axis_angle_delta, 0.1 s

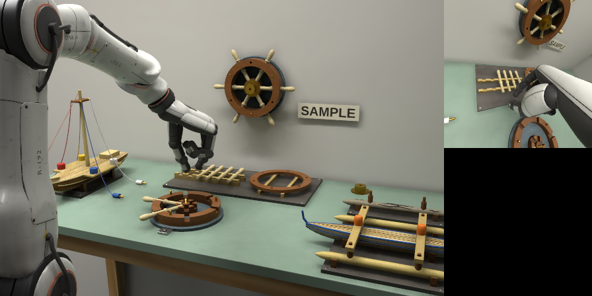R 655 35 76, 9 8 -99, 75 -66 1, 0, tips 30 57 176, 30 92 178, 8 51 103, -13 47 96, -28 48 88. Base. Camera -350 -477 436, 89 38 -27, 38 -92 -3

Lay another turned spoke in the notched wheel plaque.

position: 2.4 0.6 -0.1; rotation: -0.07 -0.01 -1.00 15.0; thumb: 0.0 0.0 0.0; index: 0.0 0.0 0.0; ring: -0.1 0.0 -0.1; little: 0.1 0.1 0.0
